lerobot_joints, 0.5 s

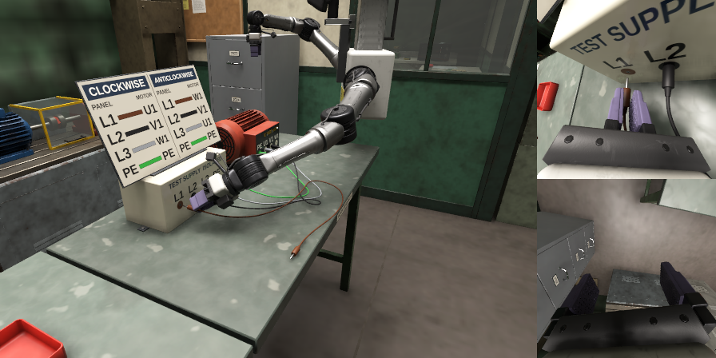R joints 134 42 -118 83 -60 97 -145, 541 -304 1244, 0 0 -100, 0 100 0, 94. L joints 53 75 -66 41 -39 28 -108, 531 827 932, 84 17 -52, -26 -72 -65, 13. Torso joints 307. Camera 238 1609 1374, 11 -90 -41, -99 -12 0
{"right_j1.pos": 133.9, "right_j2.pos": 42.3, "right_j3.pos": -118.3, "right_j4.pos": 83.4, "right_j5.pos": -59.7, "right_j6.pos": 97.4, "right_j7.pos": -145.0, "right_grip.pos": 100, "left_j1.pos": 53.5, "left_j2.pos": 74.9, "left_j3.pos": -65.9, "left_j4.pos": 41.4, "left_j5.pos": -38.6, "left_j6.pos": 28.2, "left_j7.pos": -107.6, "left_grip.pos": 13, "t1.pos": 307.1}

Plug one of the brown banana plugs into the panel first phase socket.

{"right_j1.pos": 133.8, "right_j2.pos": 42.2, "right_j3.pos": -118.3, "right_j4.pos": 83.0, "right_j5.pos": -59.7, "right_j6.pos": 97.4, "right_j7.pos": -145.2, "right_grip.pos": 100, "left_j1.pos": 57.4, "left_j2.pos": 71.2, "left_j3.pos": -67.2, "left_j4.pos": 37.9, "left_j5.pos": -42.6, "left_j6.pos": 28.7, "left_j7.pos": -105.5, "left_grip.pos": 0, "t1.pos": 307.1}
